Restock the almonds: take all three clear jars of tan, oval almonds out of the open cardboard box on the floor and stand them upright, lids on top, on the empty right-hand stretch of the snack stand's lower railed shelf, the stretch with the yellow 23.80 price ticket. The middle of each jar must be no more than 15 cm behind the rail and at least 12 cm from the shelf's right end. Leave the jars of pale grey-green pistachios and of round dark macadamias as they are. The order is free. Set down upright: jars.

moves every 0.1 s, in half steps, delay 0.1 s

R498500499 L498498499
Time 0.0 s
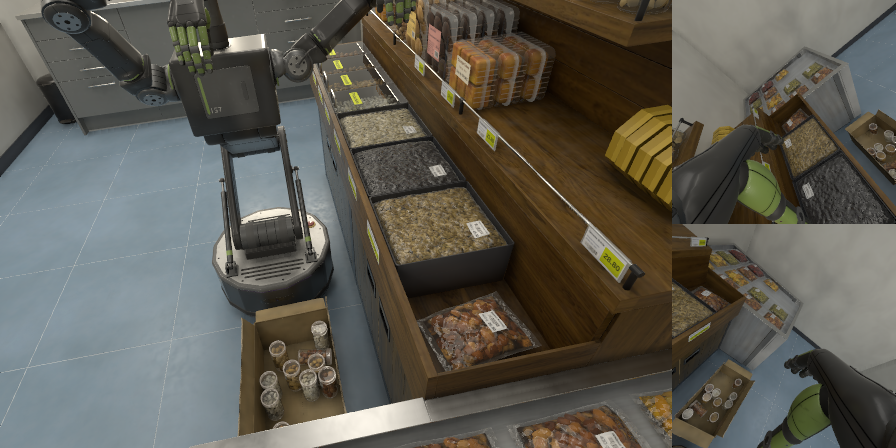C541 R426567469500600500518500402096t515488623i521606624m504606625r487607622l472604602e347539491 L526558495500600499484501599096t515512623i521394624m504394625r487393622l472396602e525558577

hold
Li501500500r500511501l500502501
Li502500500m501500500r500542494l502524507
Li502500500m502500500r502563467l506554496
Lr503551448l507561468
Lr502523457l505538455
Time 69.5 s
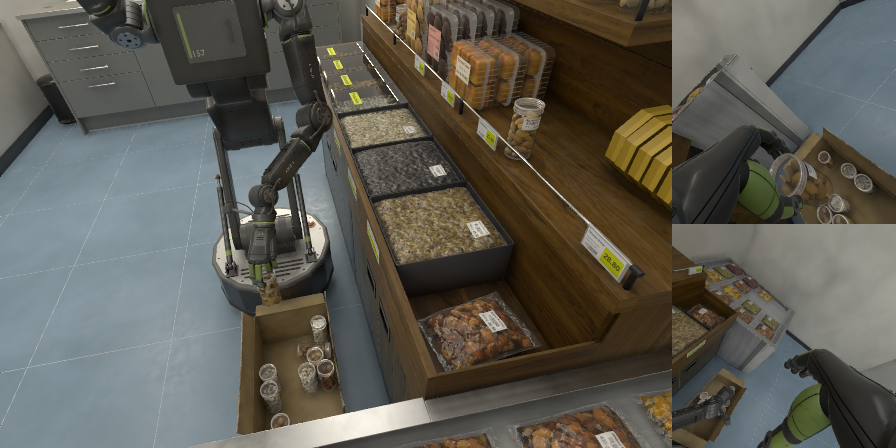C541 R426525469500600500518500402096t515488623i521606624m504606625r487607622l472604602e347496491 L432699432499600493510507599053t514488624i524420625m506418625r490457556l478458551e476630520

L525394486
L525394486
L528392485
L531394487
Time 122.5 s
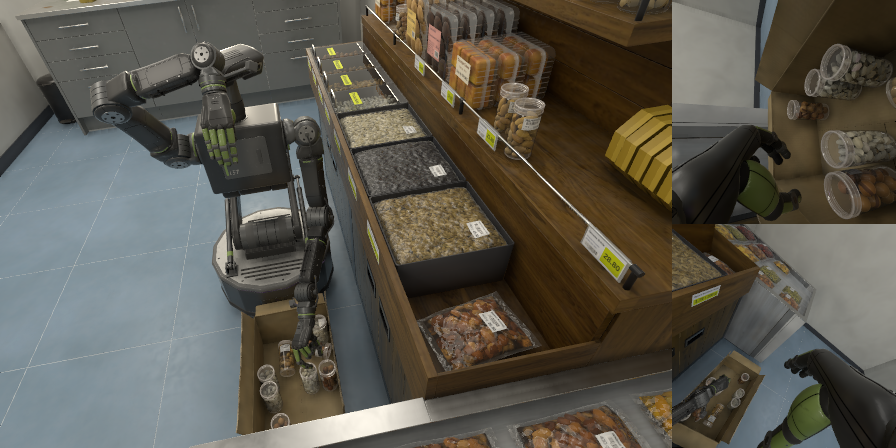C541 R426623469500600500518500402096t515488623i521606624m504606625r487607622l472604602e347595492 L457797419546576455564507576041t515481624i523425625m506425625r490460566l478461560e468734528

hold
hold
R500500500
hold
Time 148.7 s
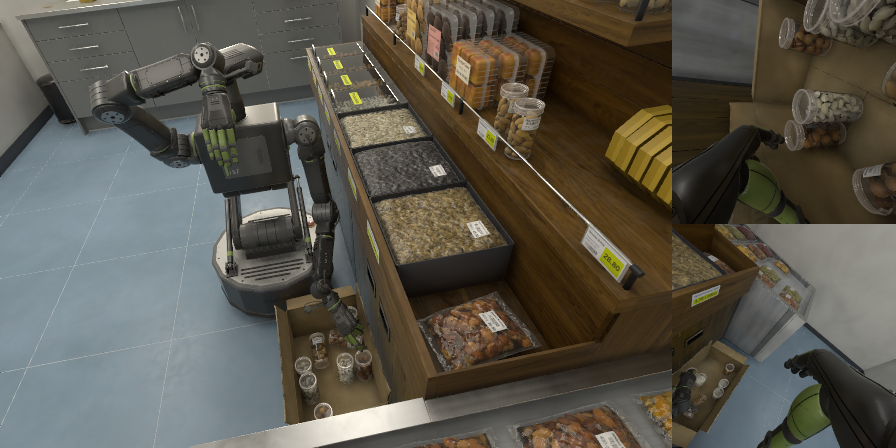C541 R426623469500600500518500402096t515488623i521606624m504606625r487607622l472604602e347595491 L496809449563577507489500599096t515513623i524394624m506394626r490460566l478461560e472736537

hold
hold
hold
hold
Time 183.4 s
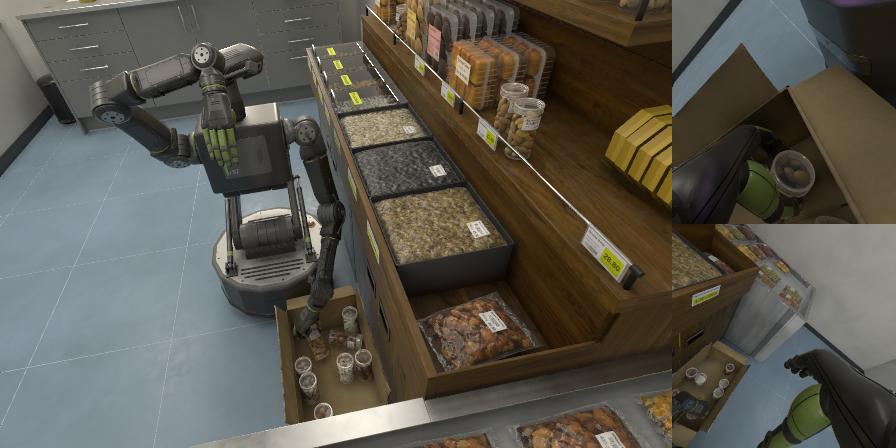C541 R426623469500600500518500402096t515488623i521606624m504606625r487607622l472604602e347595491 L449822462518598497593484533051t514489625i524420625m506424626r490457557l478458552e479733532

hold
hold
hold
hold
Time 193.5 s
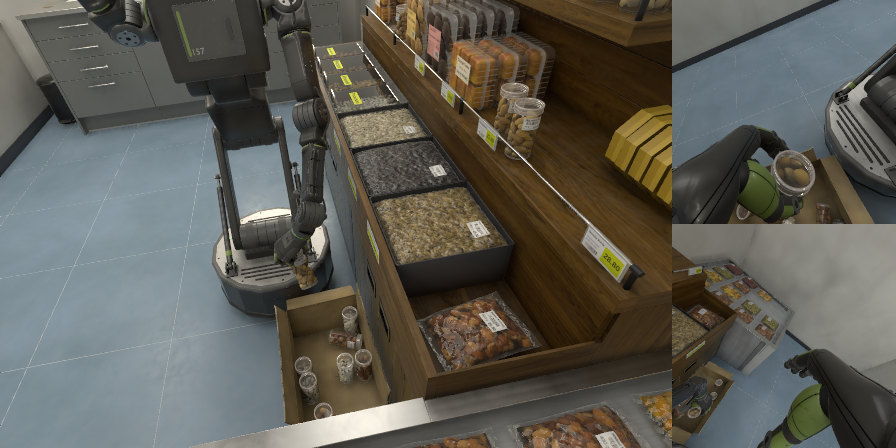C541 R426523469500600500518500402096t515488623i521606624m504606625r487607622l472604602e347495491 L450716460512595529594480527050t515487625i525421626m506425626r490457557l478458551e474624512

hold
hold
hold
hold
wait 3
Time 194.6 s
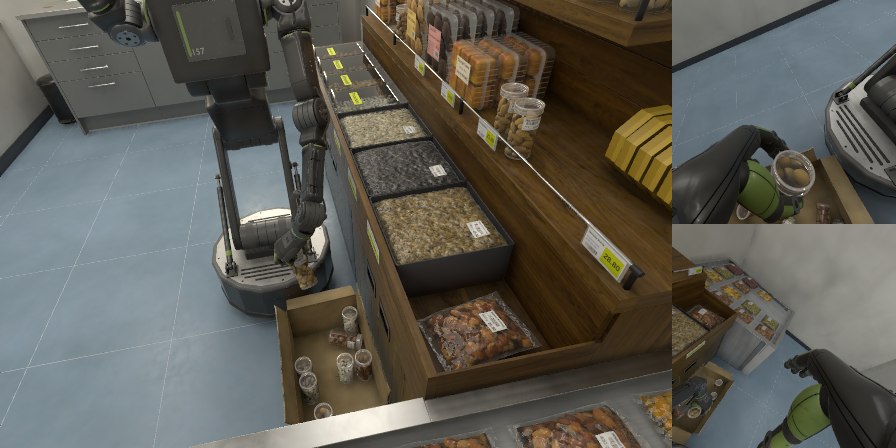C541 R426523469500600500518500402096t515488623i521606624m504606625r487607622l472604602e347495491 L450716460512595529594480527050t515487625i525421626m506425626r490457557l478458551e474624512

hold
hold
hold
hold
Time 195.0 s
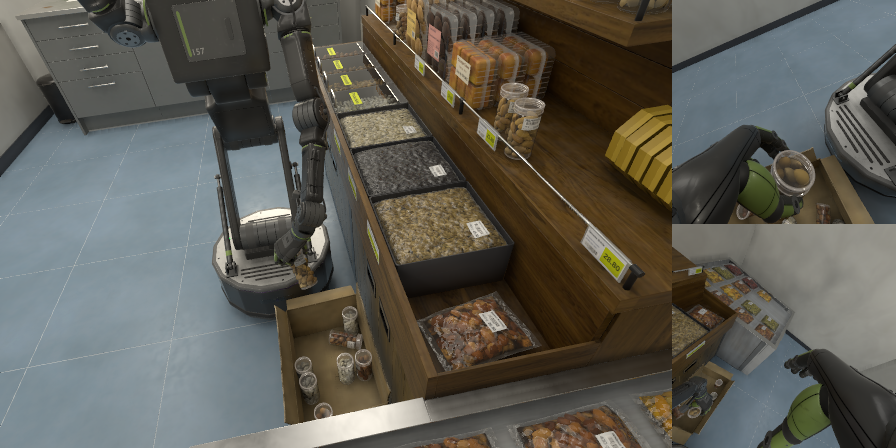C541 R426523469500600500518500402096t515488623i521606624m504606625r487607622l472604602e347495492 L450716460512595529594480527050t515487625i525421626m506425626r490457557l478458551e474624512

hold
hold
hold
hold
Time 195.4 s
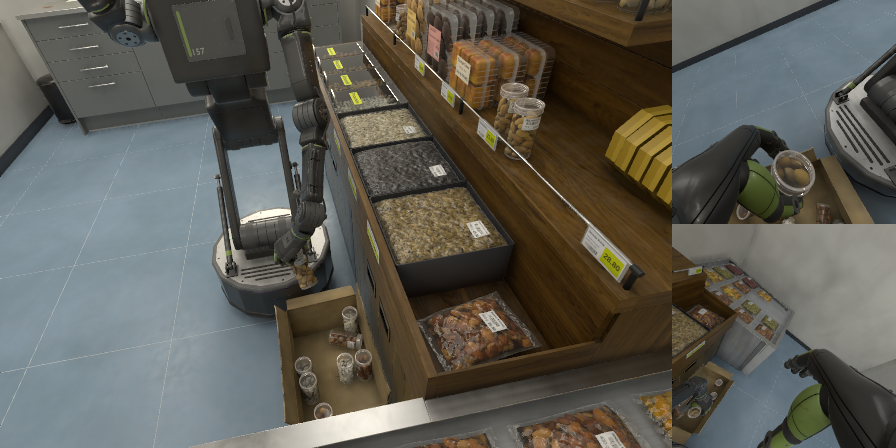C541 R426523469500600500518500402096t515488623i521606624m504606625r487607622l472604602e347495492 L450716460512595529594480527050t515487625i525421626m506425626r490457557l478458551e474624512

hold
hold
hold
hold
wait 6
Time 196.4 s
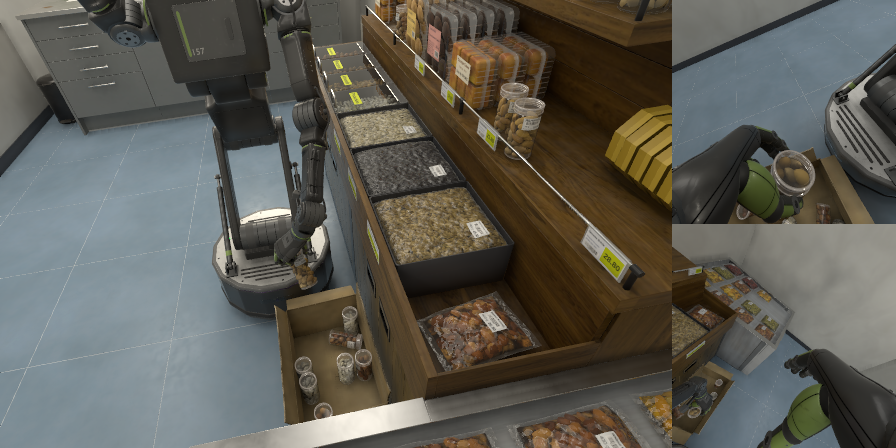C541 R426523469500600500518500402096t515488623i521606624m504606625r487607622l472604602e347495492 L450716460512595529594480527050t515487625i525421626m506425626r490457557l478458551e474624512

hold
hold
hold
hold
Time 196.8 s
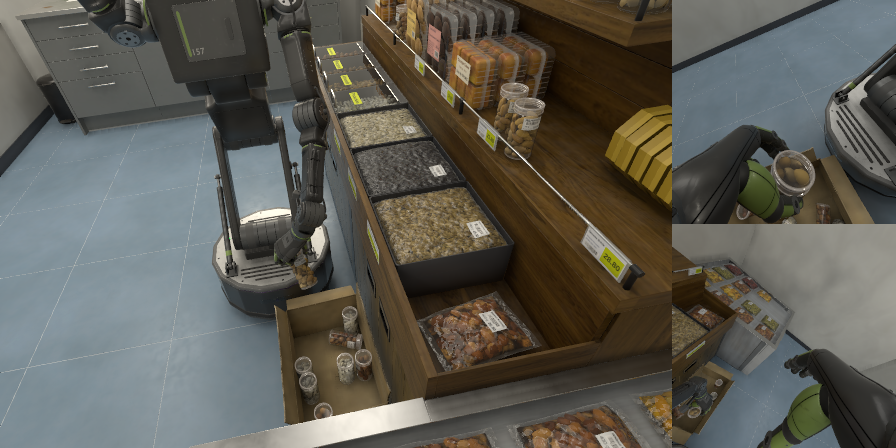C541 R426523469500600500518500402096t515488623i521606624m504606625r487607622l472604602e347495492 L450716460512595529594480527050t515487625i525421626m506425626r490457557l478458551e474624512

hold
hold
hold
hold
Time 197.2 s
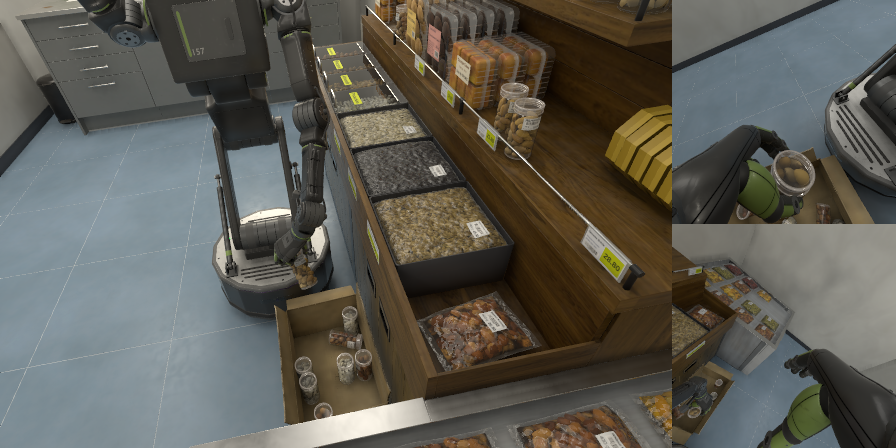C541 R426523469500600500518500402096t515488623i521606624m504606625r487607622l472604602e347495492 L450716460512595529594480527050t515487625i525421626m506425626r490457557l478458551e474624512

hold
hold
hold
hold
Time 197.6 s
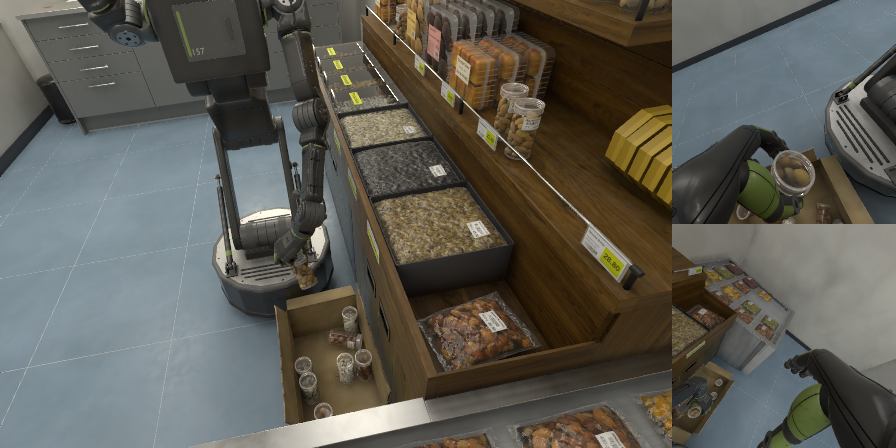C541 R426523469500600500518500402096t515488623i521606624m504606625r487607622l472604602e347495492 L450716460512595529594480527050t515487625i525421626m506425626r490457557l478458551e474624512

hold
hold
hold
hold
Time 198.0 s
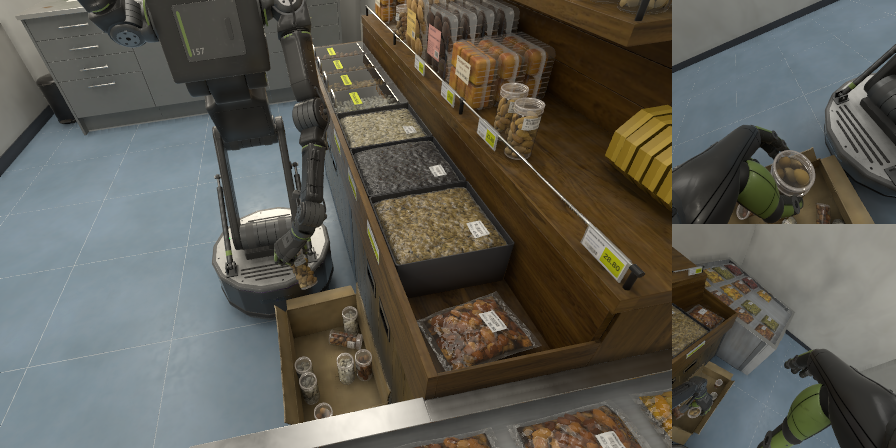C541 R426523469500600500518500402096t515488623i521606624m504606625r487607622l472604602e347495492 L450716460512595529594480527050t515487625i525421626m506425626r490457557l478458551e474624512

hold
hold
hold
hold
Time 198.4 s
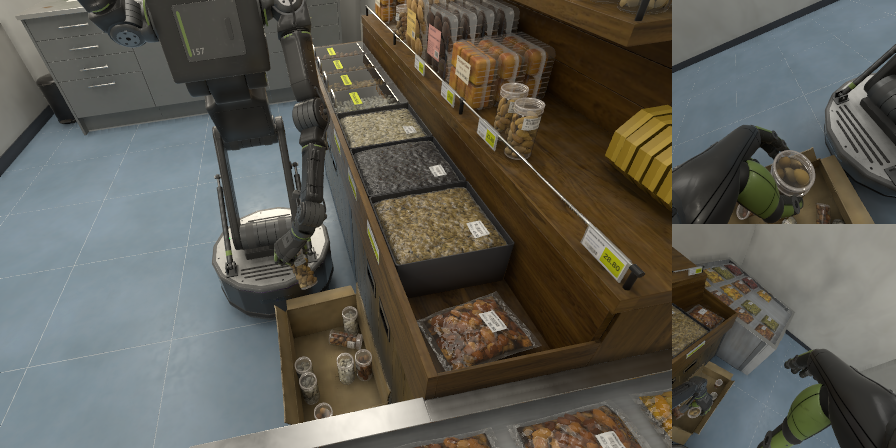C541 R426523469500600500518500402096t515488623i521606624m504606625r487607622l472604602e347495492 L450716460512595529594480527050t515487625i525421626m506425626r490457557l478458551e474624512

hold
hold
hold
hold
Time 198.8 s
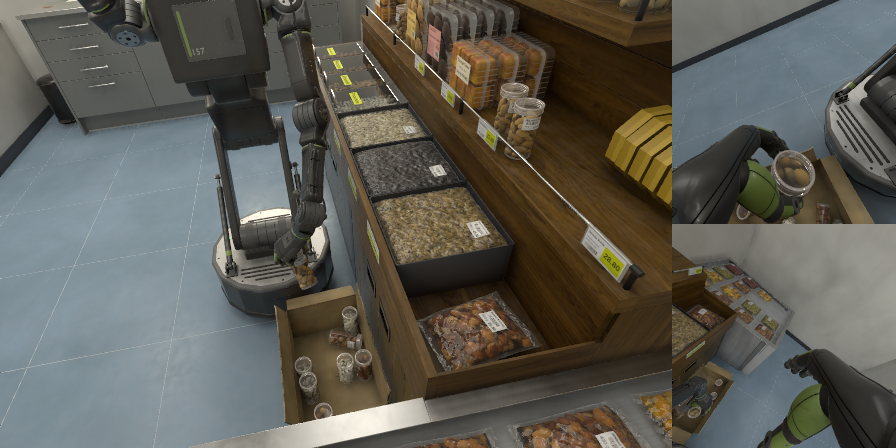C541 R426523469500600500518500402096t515488623i521606624m504606625r487607622l472604602e347495492 L450716460512595529594480527050t515487625i525421626m506425626r490457557l478458551e474624512

hold
hold
hold
hold
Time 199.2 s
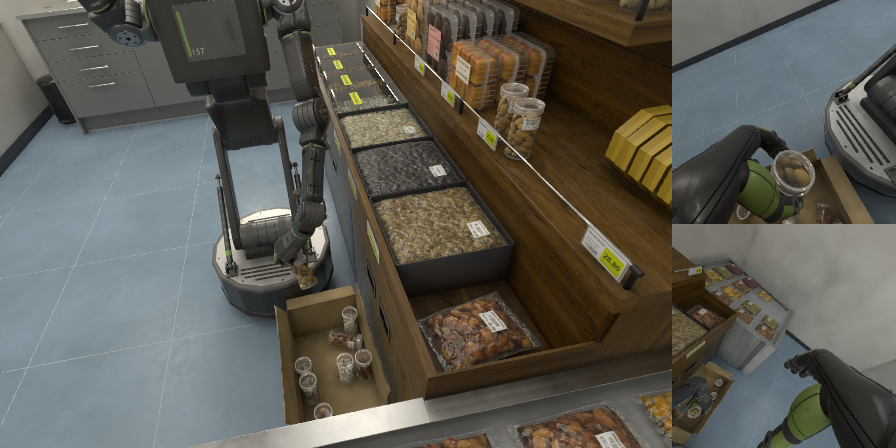C541 R426523469500600500518500402096t515488623i521606624m504606625r487607622l472604602e347495492 L450716460512595529594480527050t515487625i525421626m506425626r490457557l478458551e474624512

hold
L501490498500492500500
L503484493500484500500
L507476488499476497500
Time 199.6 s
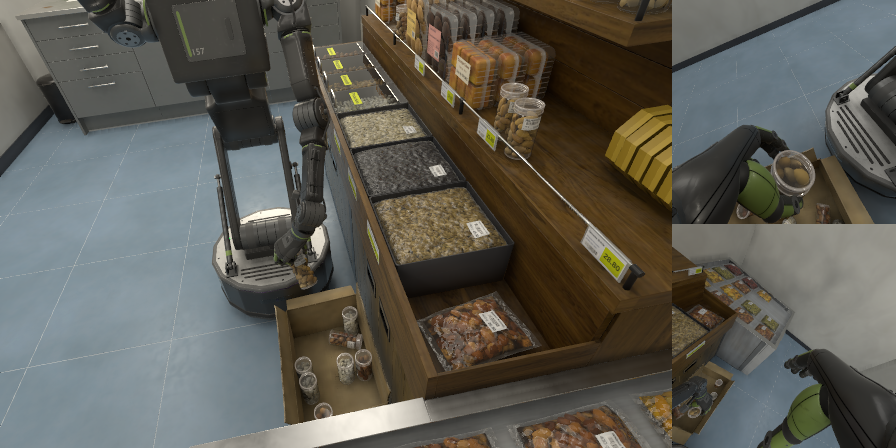C541 R426523469500600500518500402096t515488623i521606624m504606625r487607622l472604602e347495492 L450715460511595529593480530050t515487625i525421626m506425626r490457557l478458551e474625512

L509468484499470497500
L514458477498466499500
L513450473500464500500
L515442467500464500500
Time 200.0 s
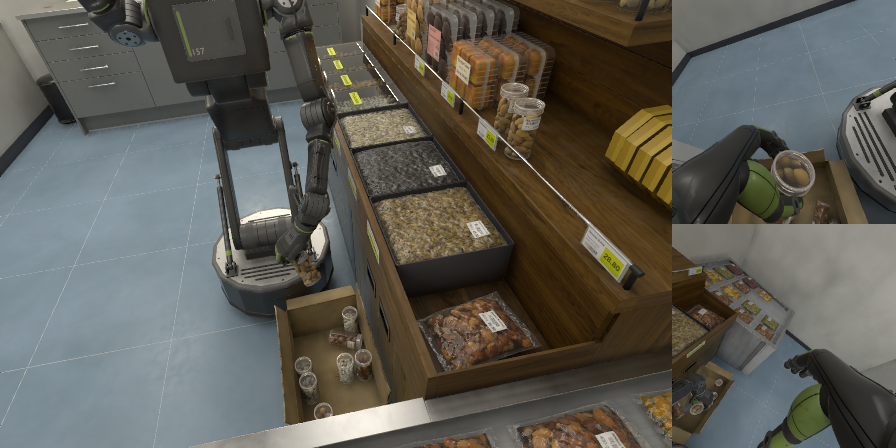C541 R426523469500600500518500402096t515488623i521606624m504606625r487607622l472604602e347495491 L452709456505595530585480549050t515487625i525421626m506425626r490457557l478458551e479627518

L519438464500464500500
L519434464499464502500
L517432464497464501500
R498498504 L518432462497464501500
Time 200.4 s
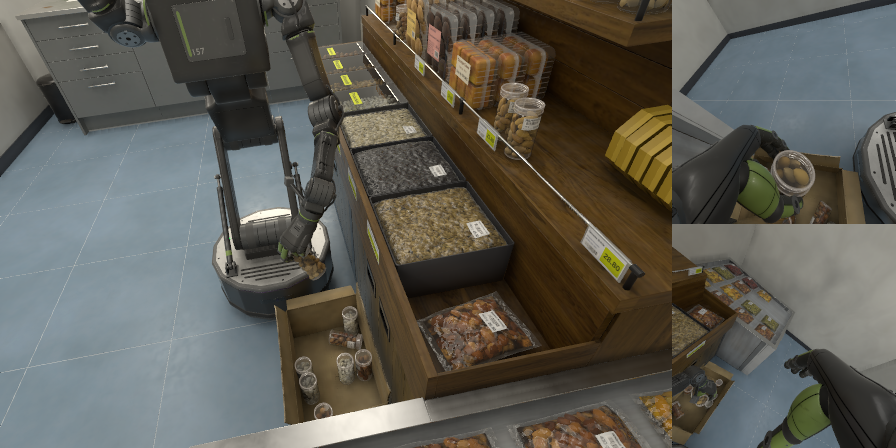C541 R426523469500600500518500402096t515488623i521606624m504606625r487607622l472604602e347495491 L456696449495595531568481570050t515487625i525421626m506425626r490457557l478458551e484628522

L519434464497464503500
L519432464495464502500
L516432466494466504500
L517432464494466504500
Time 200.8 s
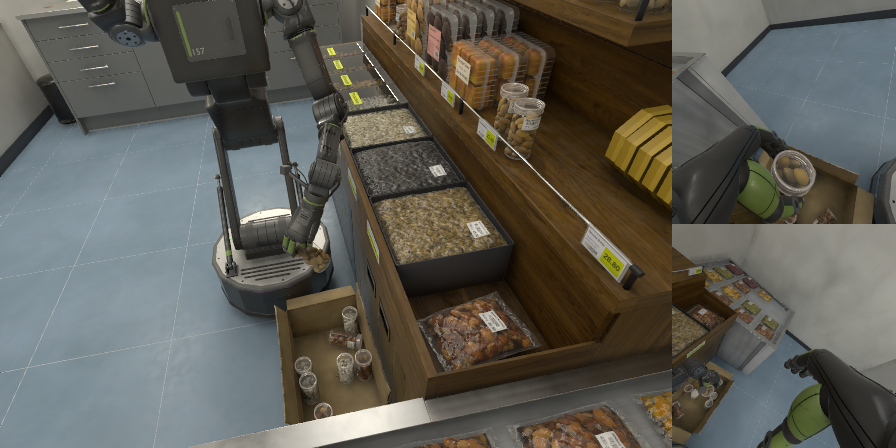C541 R426523469500600500518500402096t515488623i521606624m504606625r487607622l472604602e347495492 L460681440485596525547484587050t515487625i525421626m506425626r490457557l478458551e487627523

L519432464492464503500
L520432467490464504500
L521434470489466506500
L523434470489466506500
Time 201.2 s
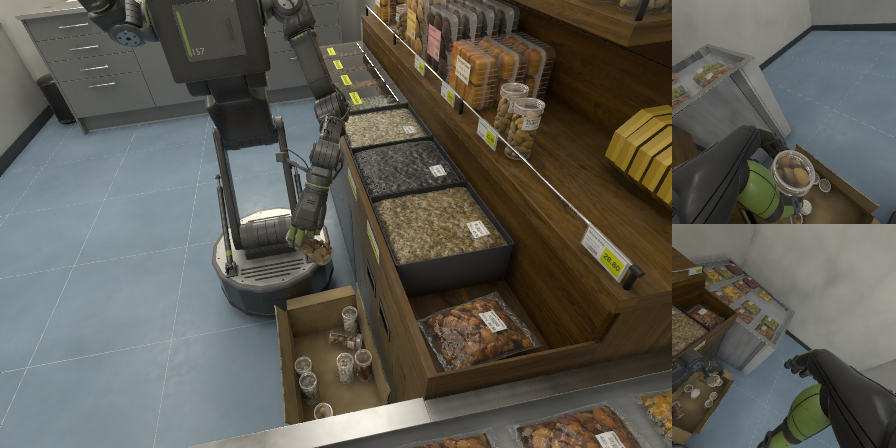C541 R426523469500600500518500402096t515488623i521606624m504606625r487607622l472604602e347495492 L464666432476596514522491597050t515487625i525421626m506425626r490457557l478458551e488627524

L525432471489466506500
L526432474488466508500
L529432477486468507500e488504497
L532434481485468509500e487504499
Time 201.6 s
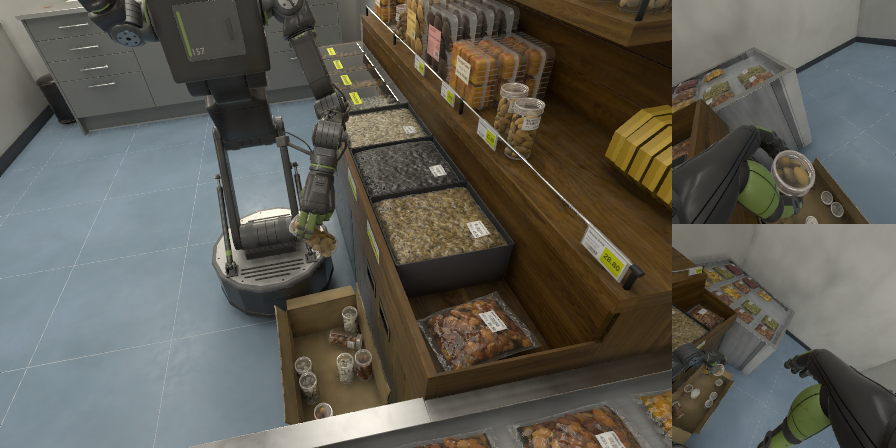C541 R426523469500600500518500402096t515488623i521606624m504606625r487607622l472604602e347495492 L469652425468595498496501600050t515487625i525421626m506425626r490457557l478458551e488627523

L533434483485468509500
L536434485484468508500
L538434487484468508500
L541438491484468508500e499502502
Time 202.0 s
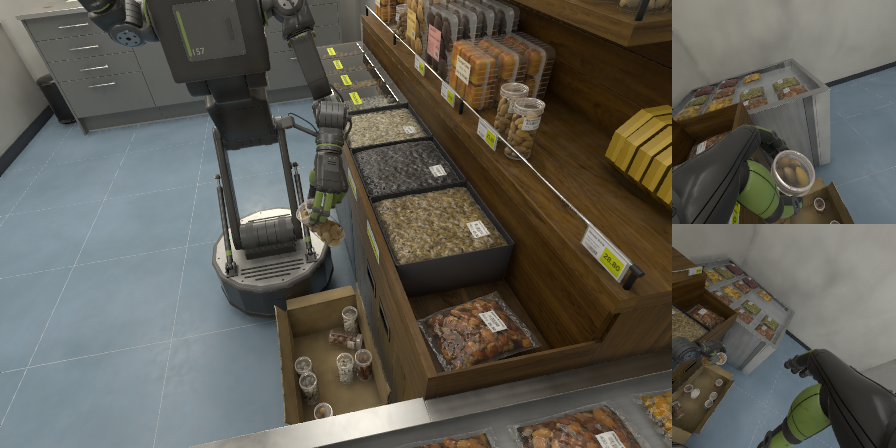C541 R426523469500600500518500402096t515488623i521606624m504606625r487607622l472604602e347495492 L477637420464591479471511595050t515487625i525421626m506425626r490457557l478458551e486628523

L543438494483468510500e515498506
L548440498483468510500e513498505
L549440501483468510500e499500502
L550444505483468510500
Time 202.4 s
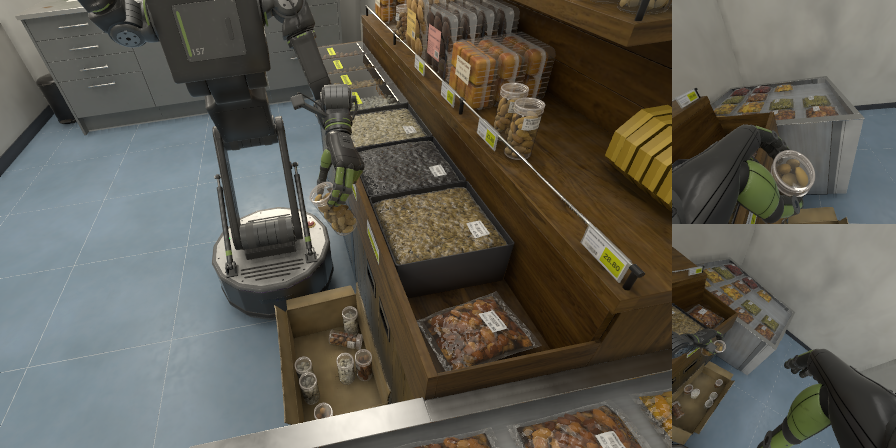C541 R426523469500600500518500402096t515488623i521606624m504606625r487607622l472604602e347495492 L489622418465583456445520581050t515487625i525421626m506425626r490457557l478458551e487628524

L551446508483468510500
L552448510483468510500e509500504
L553450513484468508500e517498507
L555452518485468509500
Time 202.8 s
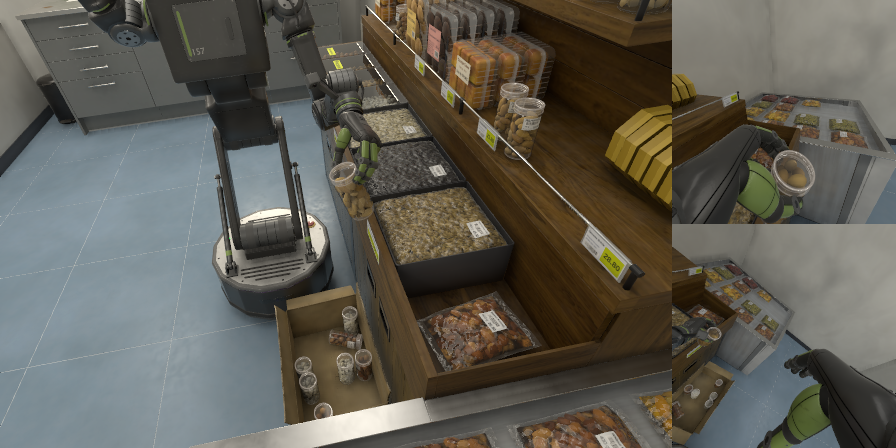C541 R426523469500600500518500402096t515488623i521606624m504606625r487607622l472604602e347495492 L500612419470574440428523565050t515487625i525421626m506425626r490457557l478458551e487628525

L556452521485468511500
L556456523485468509500e495500496
L557460525486466507500e505498498
L557460530488466508500e509496499
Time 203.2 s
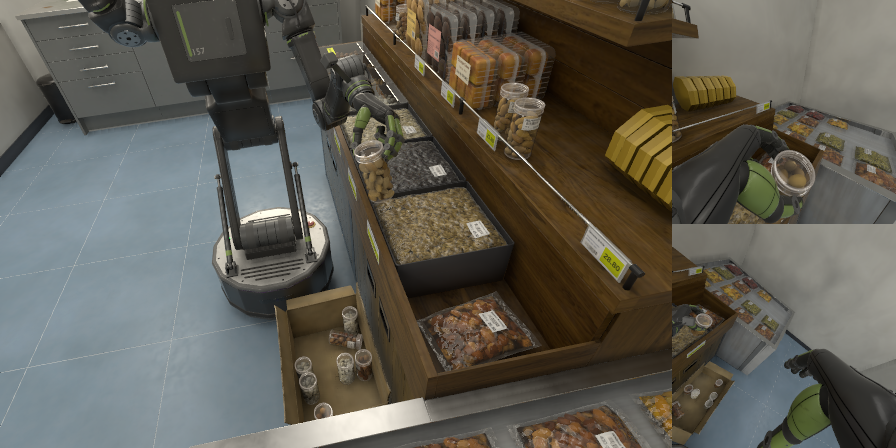C541 R426523469500600500518500402096t515488623i521606624m504606625r487607622l472604602e347495492 L515601423483563425411523540050t515487625i525421626m506425626r490457557l478458551e487628525

L556462532487466510500e503496493
L555462535488466508500
L551468538491466507500
L552466541493466508500e504492491
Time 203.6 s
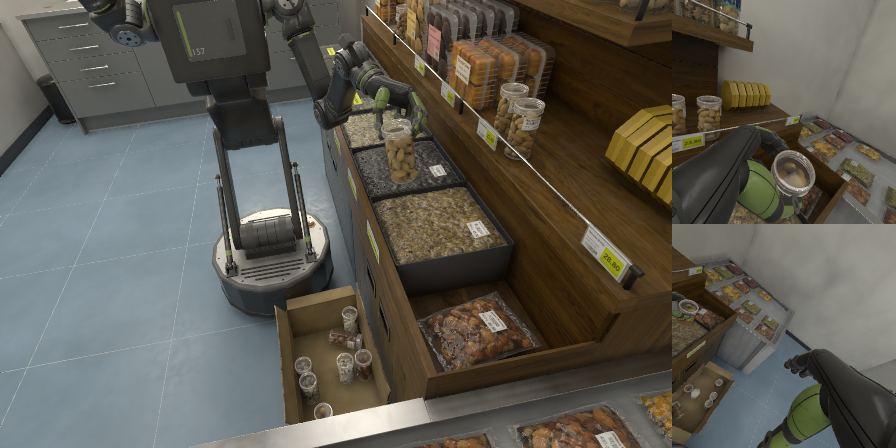C541 R426524469500600500518500402096t515488623i521606624m504606625r487607622l472604602e347495492 L527594429497556417403519517050t515487625i525421626m506425626r490457557l478458551e487628523

L551470545493466508500e514490493
L552474547493464506500e517492496
L551478549495464507500e510492491
L548476552495464507500e503490486
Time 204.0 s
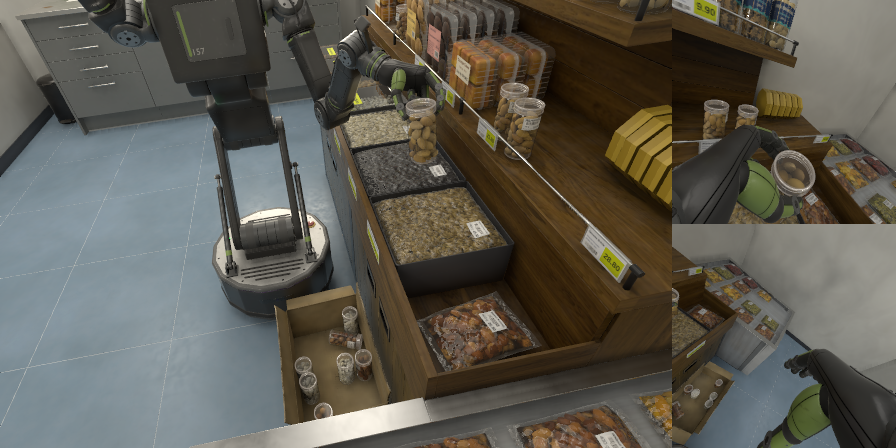C541 R426523469500600500518500402096t515488623i521606624m504606625r487607622l472604602e347495492 L539588438515552416401513490050t515487625i525421626m506425626r490457557l478458551e489626522

L545480555497464507500
L545482555500464506500
L544484557501464507500e497488475
L541488558501464507500e497488475
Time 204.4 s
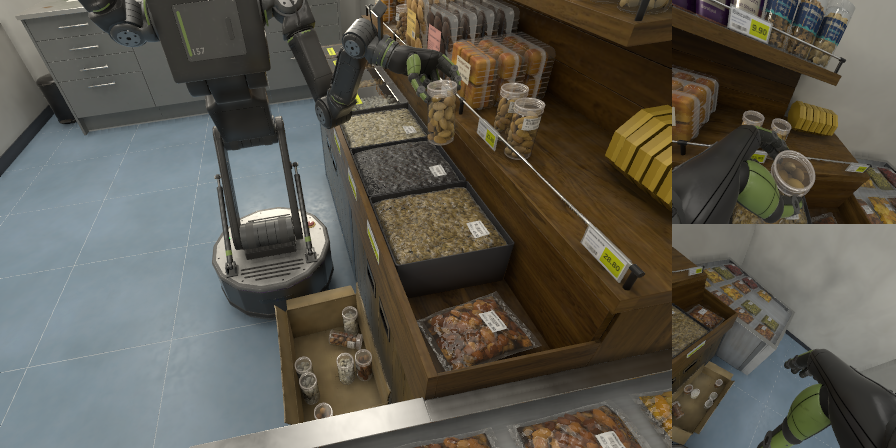C541 R426523469500600500518500402096t515488623i521606624m504606625r487607622l472604602e347495491 L551585450535551422407507463050t514487625i525421626m506425626r490457557l478458551e489624519

L539490559501464507500
L537492558504464506500
L534492555504464506500
L529494551502462505500
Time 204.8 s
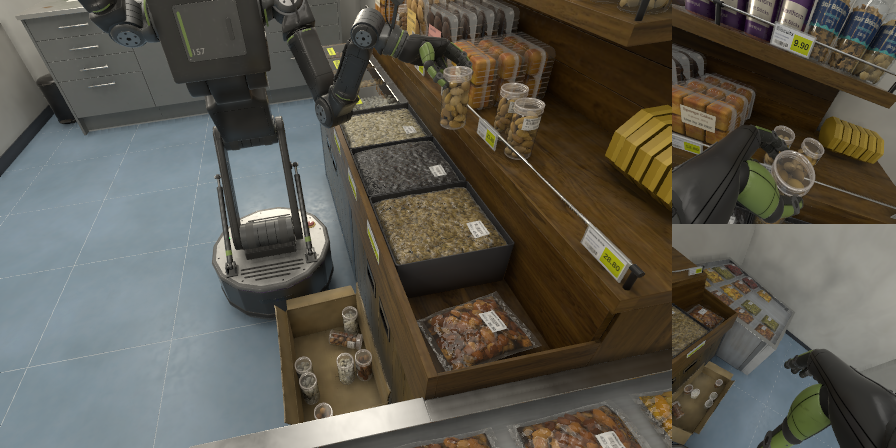C541 R426523469500600500518500402096t515488623i521606624m504606625r487607622l472604602e347495492 L562583465554556436423502437050t514487625i525421626m506425626r490457557l478458551e491620514

L526494547503464503500
L522496541503464503500
L520496536501464503500e500482478
L516498530501464503500e491480470
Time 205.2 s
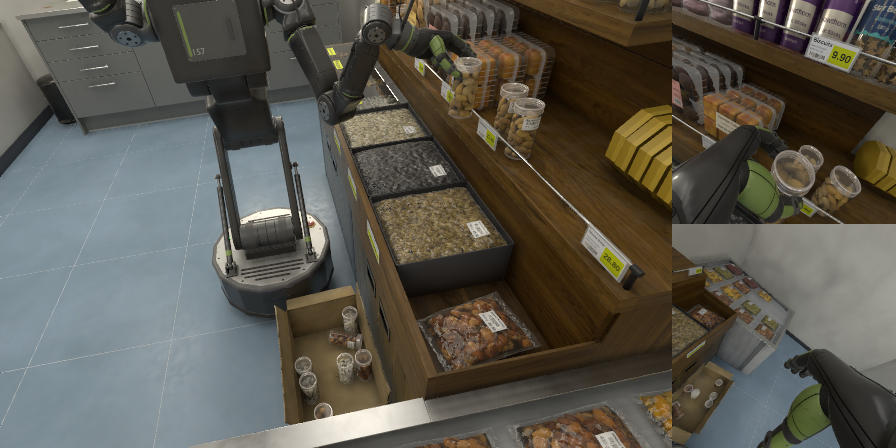C541 R426523469500600500518500402096t515488623i521606624m504606625r487607622l472604602e347495492 L569583475567559454443501418050t514487625i525421626m506425626r490457557l478458551e492617510

L513498527502464501500e496478472
L509496521502468501500e504480480
L508496518502472501500e498480480
L505496515500478500500e491484479
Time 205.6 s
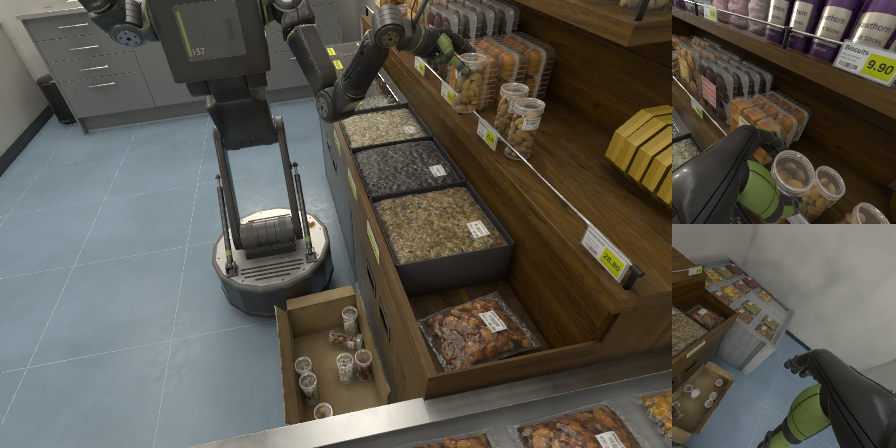C541 R426523469500600500518500402096t515488623i521606624m504606625r487607622l472604602e347495492 L572583481575560471463501407050t514487625i525421626m506425626r490457557l478458551e492614506

L503496510500486500500e492488484
Le495494491
hold
hold
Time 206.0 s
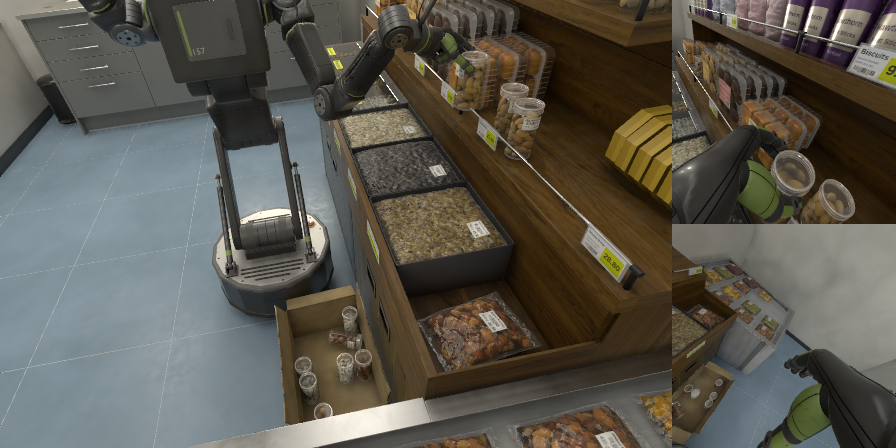C541 R426523469500600500518500402096t515488623i521606624m504606625r487607622l472604602e347495492 L574583483577560480474502403050t514487625i525421626m506425626r490457557l478458551e490611502

hold
hold
L496496505
hold
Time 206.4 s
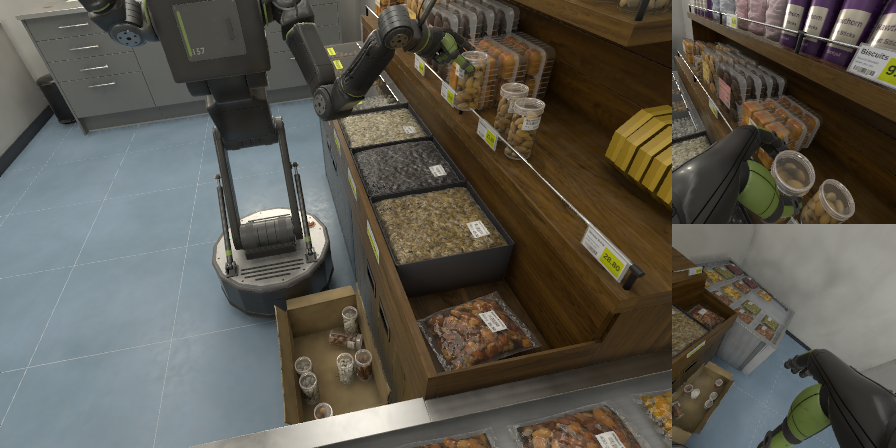C541 R426523469500600500518500402096t515488623i521606624m504606625r487607622l472604602e347495492 L574583483577560480474502404050t514487625i525421626m506425626r490457557l478458551e490611503

hold
hold
hold
hold
